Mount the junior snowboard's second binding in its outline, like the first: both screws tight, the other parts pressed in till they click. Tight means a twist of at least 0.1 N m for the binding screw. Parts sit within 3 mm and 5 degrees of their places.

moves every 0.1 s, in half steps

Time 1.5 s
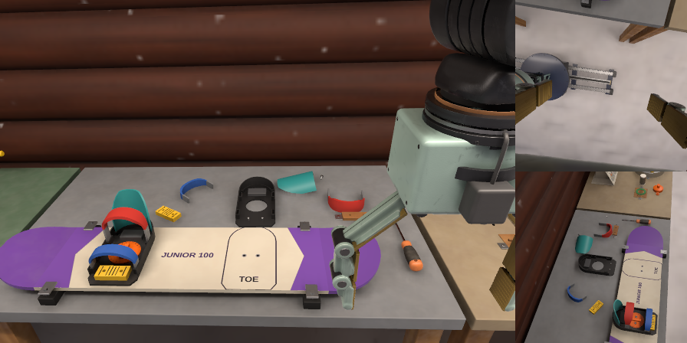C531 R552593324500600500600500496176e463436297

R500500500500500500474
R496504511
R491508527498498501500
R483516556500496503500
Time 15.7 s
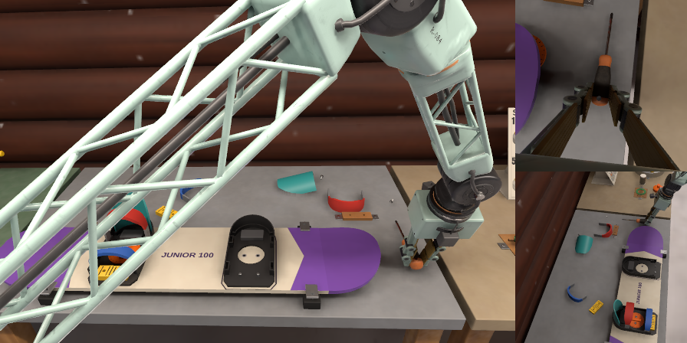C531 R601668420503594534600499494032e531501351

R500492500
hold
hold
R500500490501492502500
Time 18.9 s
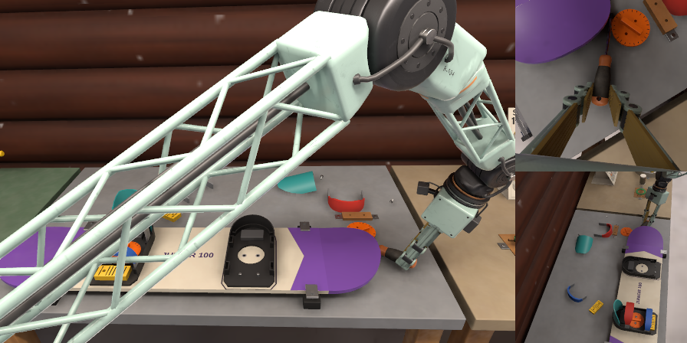C531 R597669422475595520565501576032e538517357

hold
R499488498504504505500
R499480496507508510500
R504482495508524507500
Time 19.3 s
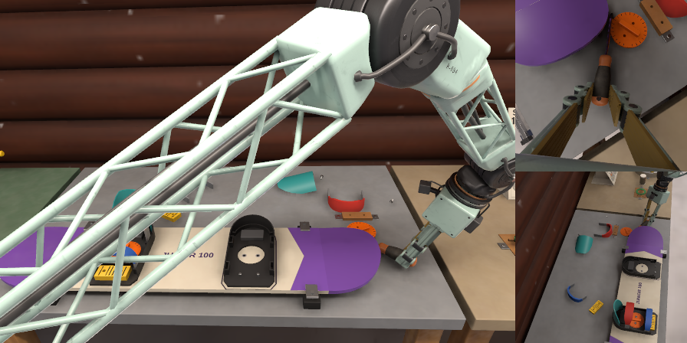C531 R597667421474594523567501574032e538516355

R508494497505538504500
R506500498501548502500
R508500497500550500500
R508498497499550498500
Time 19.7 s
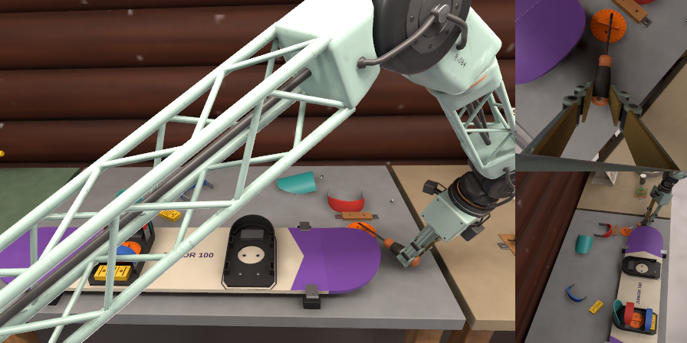C531 R599667421481593532587500550032e537510351

R508498497499548498500
R509500498499548498500
R509502498497548500500
R506508498497546500500
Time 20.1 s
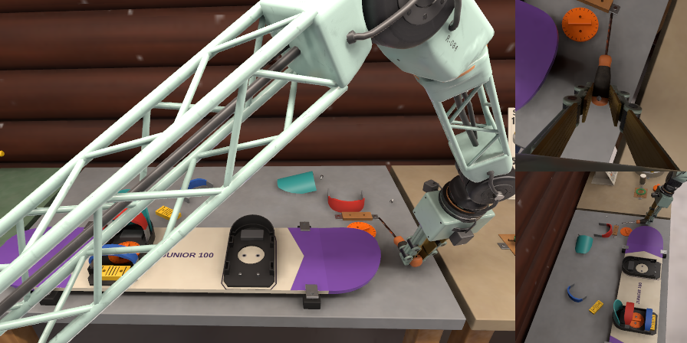C531 R600667420494593536599500517032e533504349

R506512498496542501500
R504514499497530500500
R503514500497516500518
R500510500497506500500
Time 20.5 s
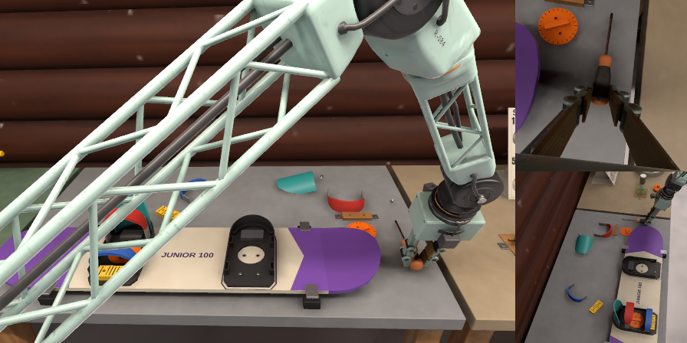C531 R601670420502594535600500494032e532503351

hold
hold
hold
hold
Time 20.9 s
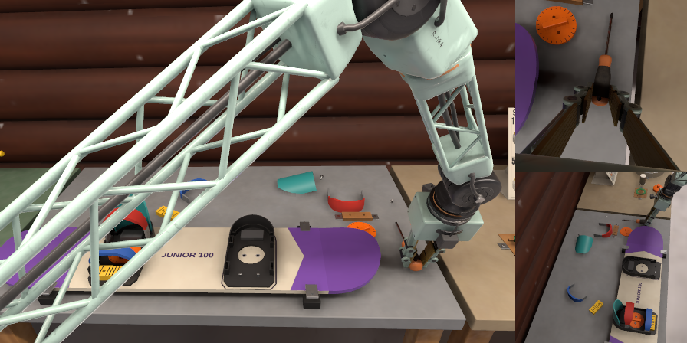C531 R601670420502594534600500493032e531503351

hold
hold
hold
hold
R500482500
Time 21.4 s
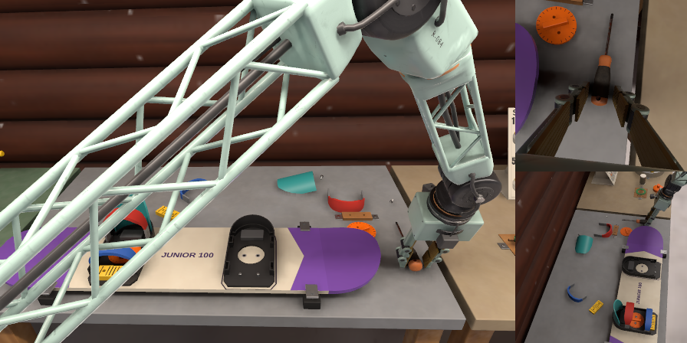C531 R601670420502594534600500494050e531503351

R500460500500500500482
R498426501
R495414506500506503500
R483428523494520509500
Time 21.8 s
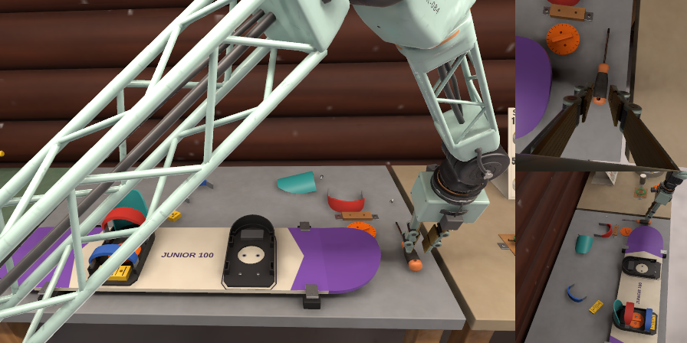C531 R601655421503594534600501490032e527495349

R470460543491534517500
R461488558487544523500
R458494557486546521500
R460498556486548518500
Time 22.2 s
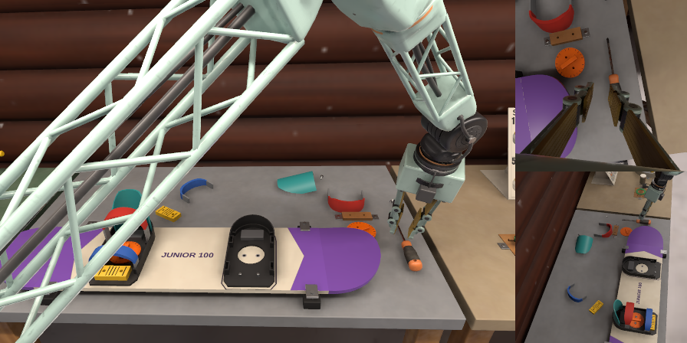C531 R593651431498597526591512460032e521494357

R460506556484548515500
R461510558483550513500
R459514559482550509500
R460518556482552506500
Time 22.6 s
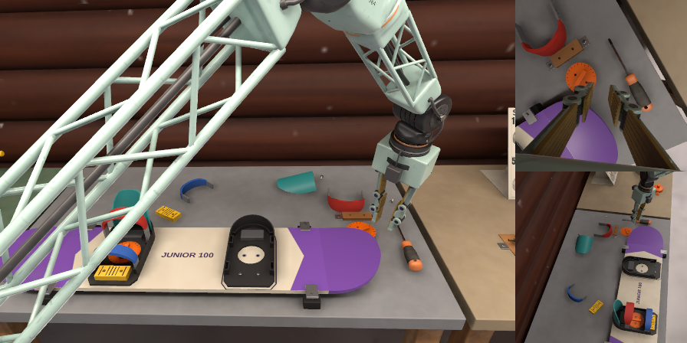C531 R585654443497599514570512429032e516498368

R459522554482550503500
R463524554483548501500
R467526546484544499500
R476524534488534497500
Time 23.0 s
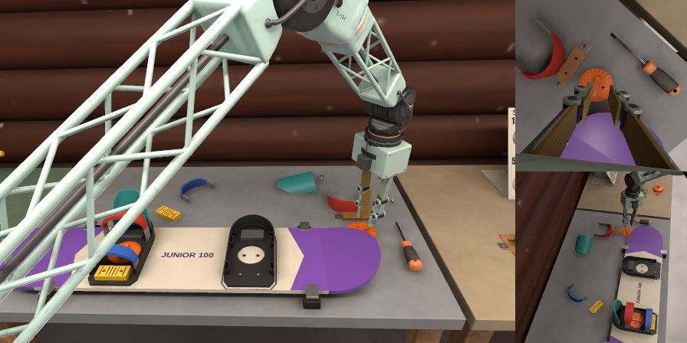C531 R577658453499600502543503410032e511506381

R484516522493522498500
hold
R498502504500502500500
hold
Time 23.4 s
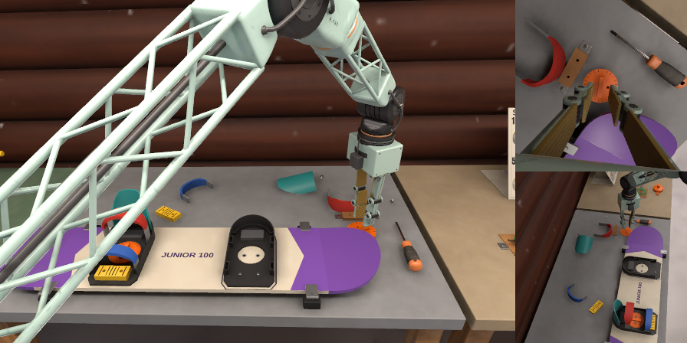C531 R576660455500600500537500407032e509508385

hold
R499512498
R500524500
R500538500
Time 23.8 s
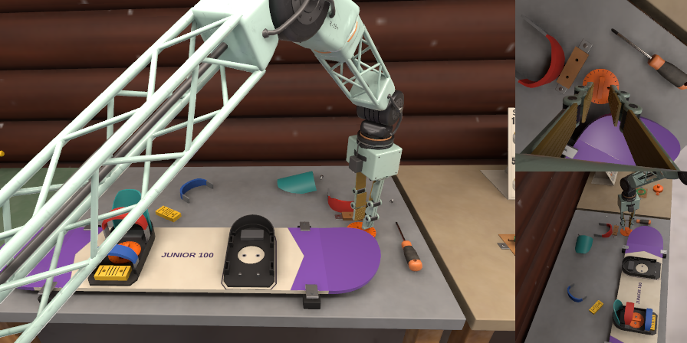C531 R576663455500600500537500407032e510510385

R500538500
R500530500
R498520501
R500508500
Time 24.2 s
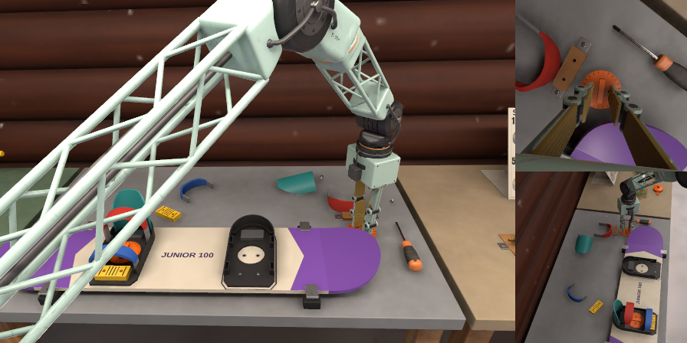C531 R576669455500600500537500407032e511513387

R500504500
hold
R500500500502500499468
hold
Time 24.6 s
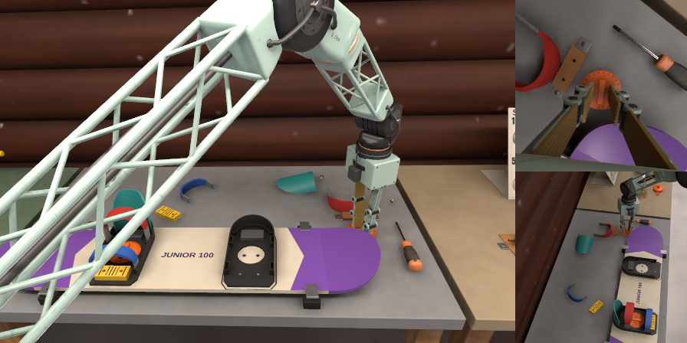C531 R576669455500600501537500407026e511513387

R500498500500500500500
hold
hold
R500500500
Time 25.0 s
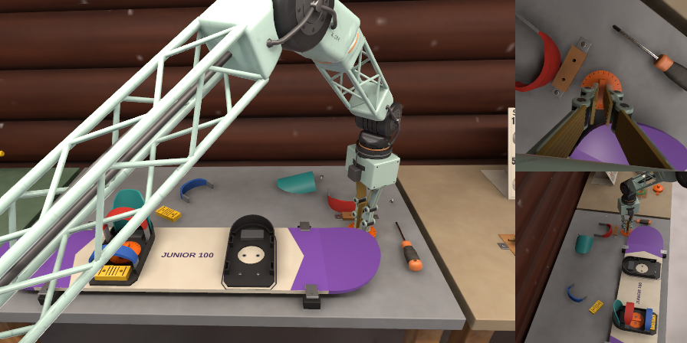C531 R576669455500600500537500407011e511513387

R500498500
R500488500
R500474500
R500458500
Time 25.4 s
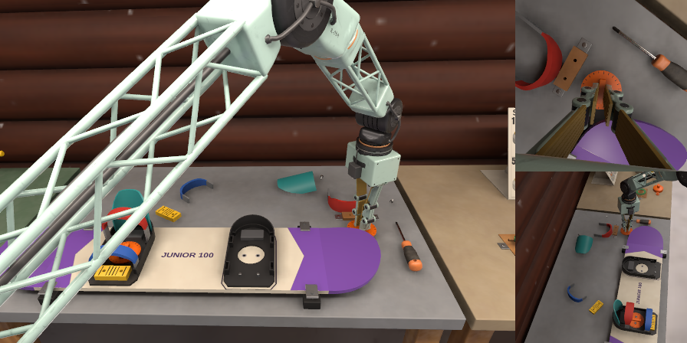C531 R576666455500600501537500407010e510512386

R500448500
R500452500
R500464500
R500480500
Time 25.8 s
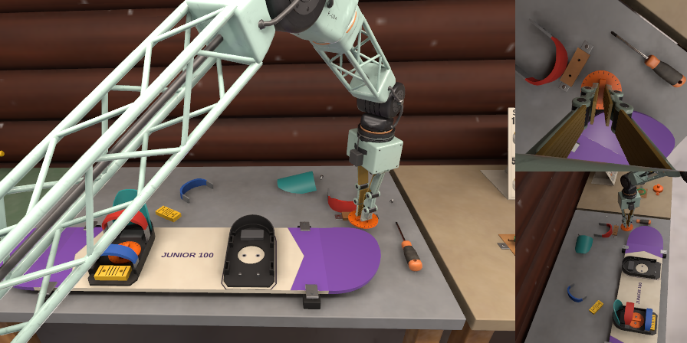C531 R576657455500600501537500407010e508506384

hold
hold
hold
R500482500
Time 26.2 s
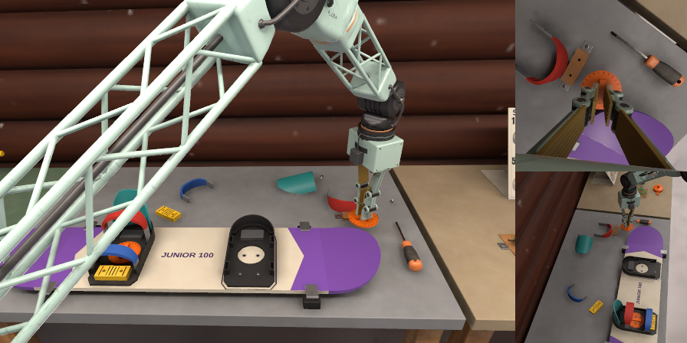C531 R576656455500600500537500407010e508506384

R493464498500498500500
R471452489500490500500
R444456480500478500500
R414462470498468501500
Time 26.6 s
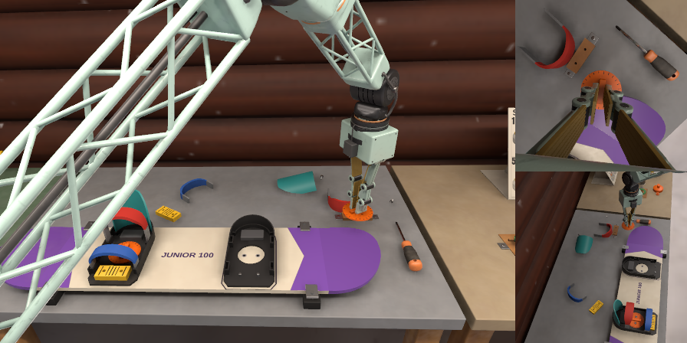C531 R568648452501600502546501411010e504498381

R394470463498460501500
R384480460497456502500
R382484457497454502500
R380488458495454504500
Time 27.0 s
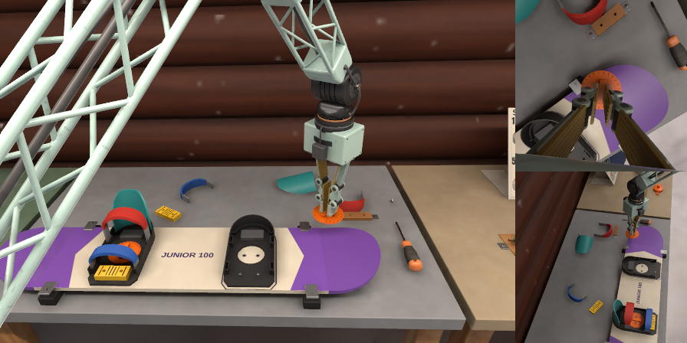C531 R547644445502600502569500427010e490481375

R382490457495454504500
R382496457495452504500
R382500457497452502500
R380506458497450502500
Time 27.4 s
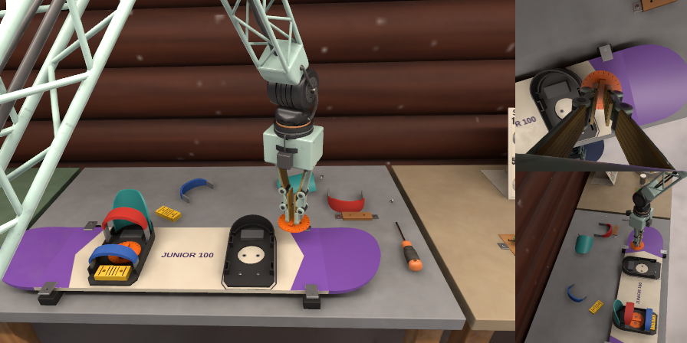C531 R520643435503600502591498458010e476470371

R381510460497450502500
R387514461496452505500
R399518464496458505500
R427532473496470505500
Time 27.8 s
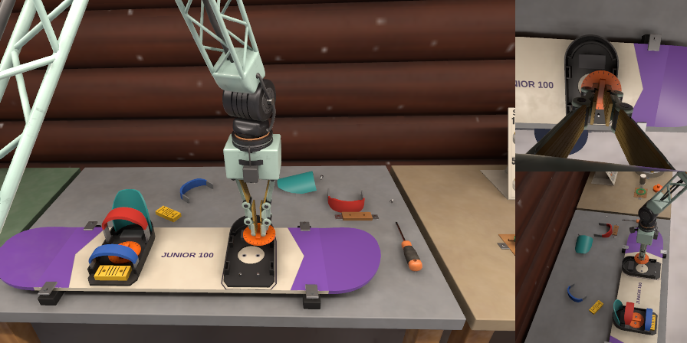C531 R498646427503600502599498489010e465463370

R456548486498482504500
R481556495498490504500
R493548498
R500526500
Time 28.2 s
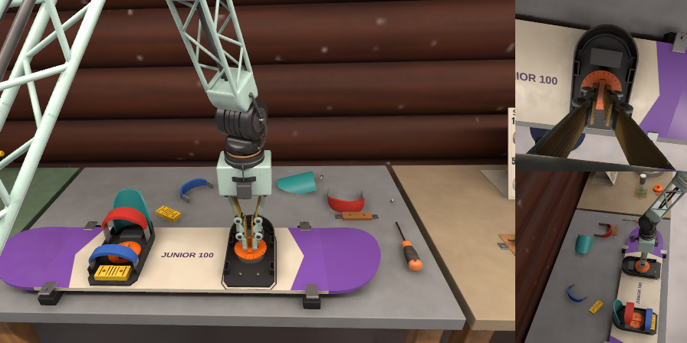C531 R494656426501600500600499495010e465468376

hold
R500500500
hold
hold
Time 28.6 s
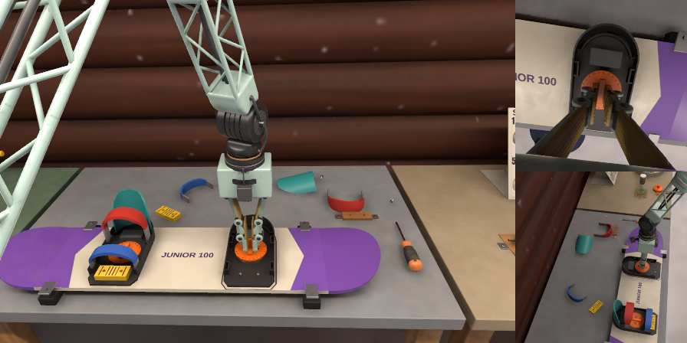C531 R494657426501600501600499495010e466469376

hold
R500504500
R500508500
R500512500
R498512501
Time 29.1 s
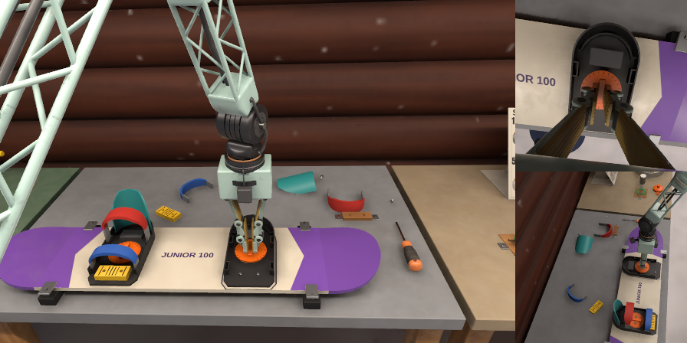C531 R494658426501600501600499495010e466469377

R498510501
hold
hold
R500500500
hold
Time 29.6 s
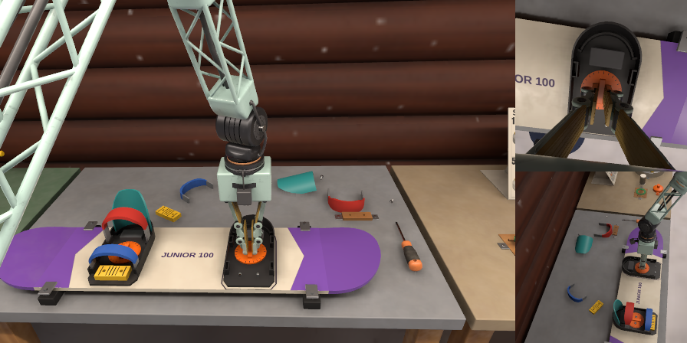C531 R494659426501600501600499495010e467470378

hold
R502500499
hold
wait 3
R499500498498502501510
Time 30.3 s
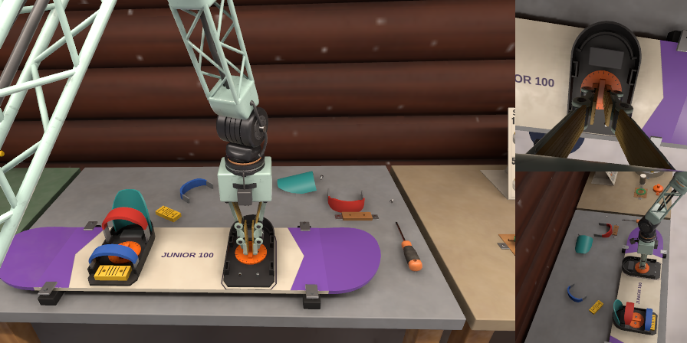C531 R494659426501600501600499495010e467470378

hold
R500500500500500500500
hold
R500490500
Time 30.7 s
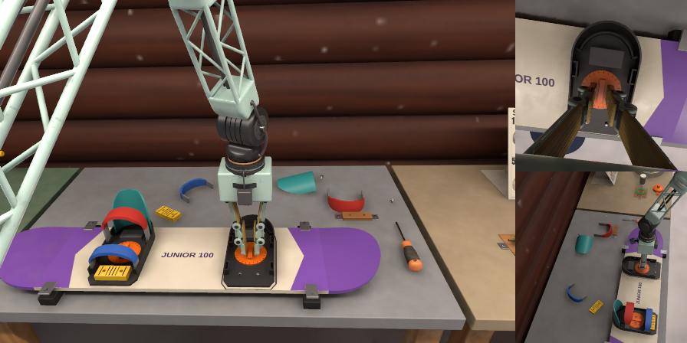C531 R494659426500600500600500495021e467470378

R500470500
R511458504502510503500
R528462517505528506500
R547478525509546511500
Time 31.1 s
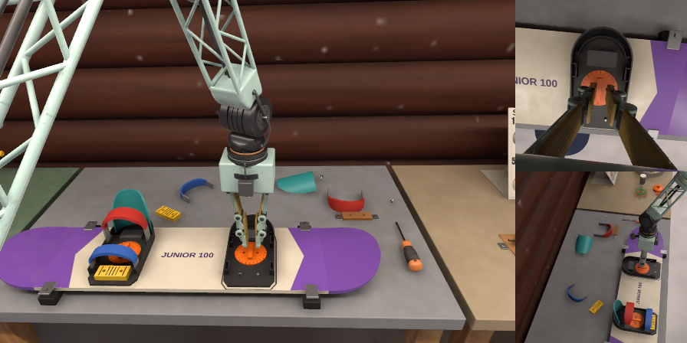C531 R496653427499600502599501486021e467467374

R558488533512558516500
R564496534515564519500
R566500537515566519500
R566500537515566519500
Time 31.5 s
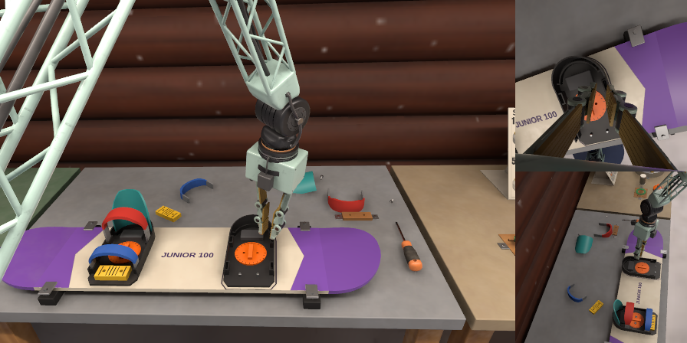C531 R507651433491599511586513451021e478470371

R566498537516564521500
R568500536517562522500
R569500538517564522500
R569502538518564524500
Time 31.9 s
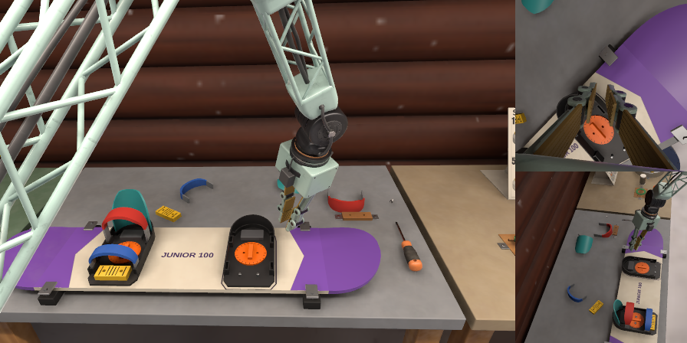C531 R522651442484595527548531418021e490475368

R570502539518562524500
R572502538519562525500
R572502541519562525500
R574504541521562527500
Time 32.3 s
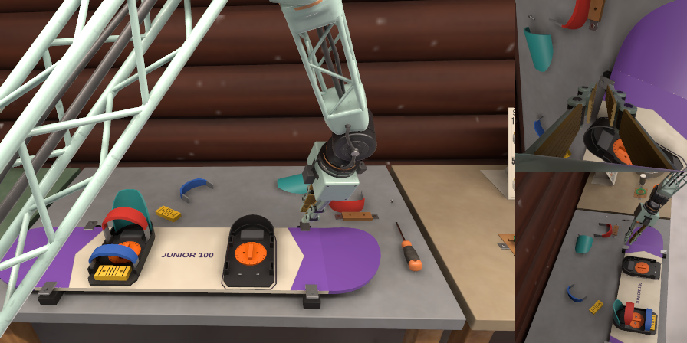C531 R536651450483588544502545411021e501481365

R574504541521562527500
R574506541519562528500
R574506541522560529500
R577508542522560529500
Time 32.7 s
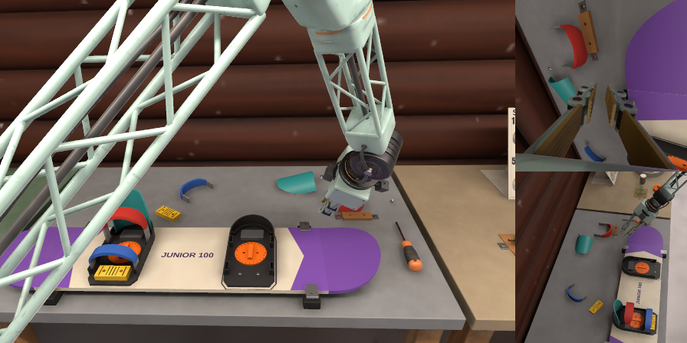C531 R549652457487580558462550422021e510489364

R580510542522560529500
R578510543523560527500
R581510544525560529500
R582512545526560528500
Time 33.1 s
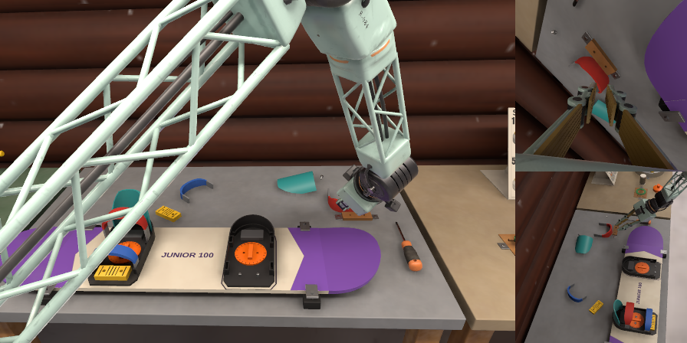C531 R568654467499568574421545458021e518498365

R585514546526560528500
R585516546528560527500
R586516547528560527500
R586518547529560525500
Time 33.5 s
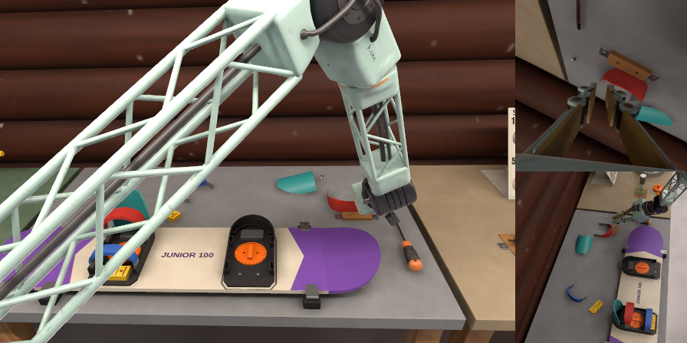C531 R585657476517556581404529500021e523509370

R588520549531560524500
R584520544529556521500
R576520540526550518500
R559516531523542513500
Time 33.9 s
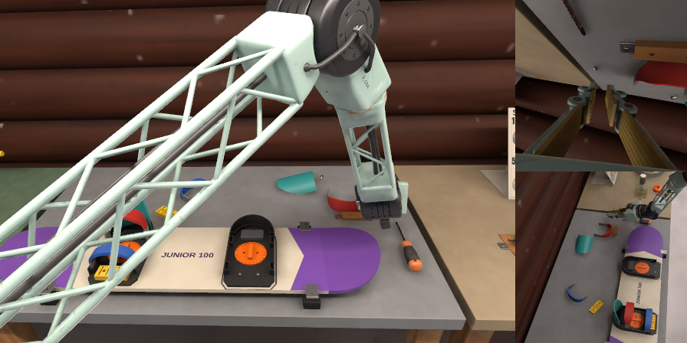C531 R602661486538546580408508539021e524521378

R541514524519532508500
R525508516512520503500
hold
hold
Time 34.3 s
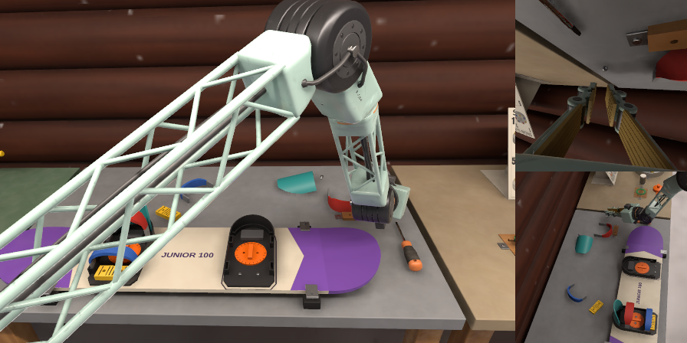C531 R609663489547541578415499552021e524527383

hold
R498502501500502500500
R500504500
R498522501500502500500
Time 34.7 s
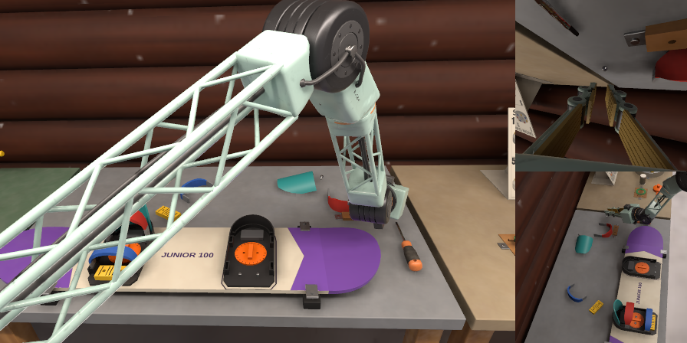C531 R608663489548540578415500553021e524527383

R498540504499502498500
R496546505499502498500
R498536501
R500518500500502500500
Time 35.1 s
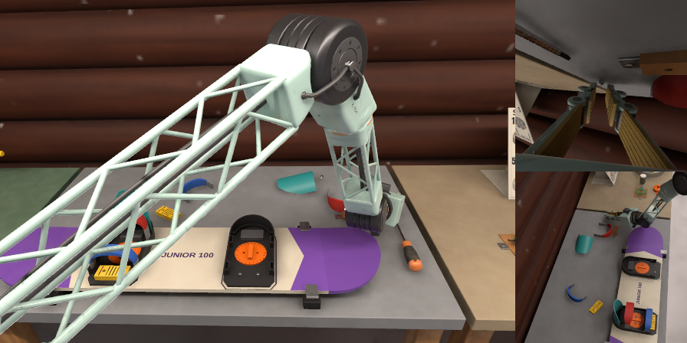C531 R608670490549541577416500554021e524533386

hold
hold
R500500497500500500479
hold
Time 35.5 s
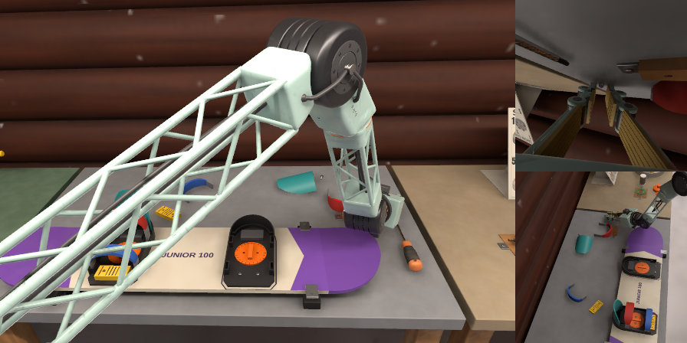C531 R608672490550541577416500554021e524534386

hold
hold
hold
hold
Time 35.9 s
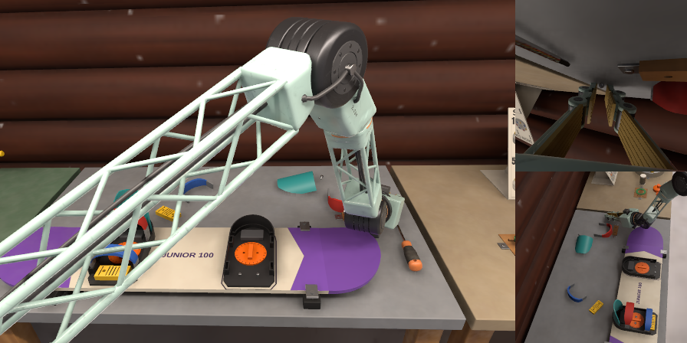C531 R608672490550541577416500554013e525534386

hold
hold
R500498500
R500488500
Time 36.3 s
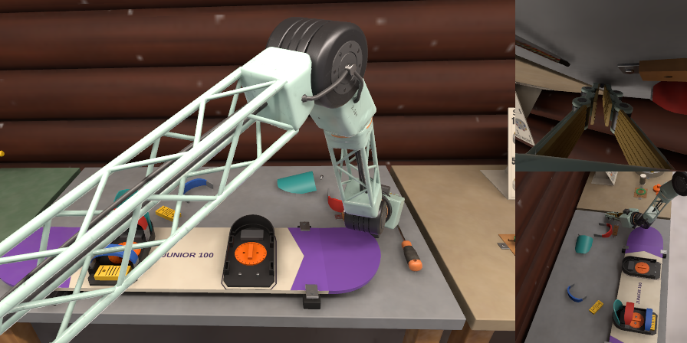C531 R608671490550541577416500554009e525534386

R500474500
R500458500
R500448500
R500450500
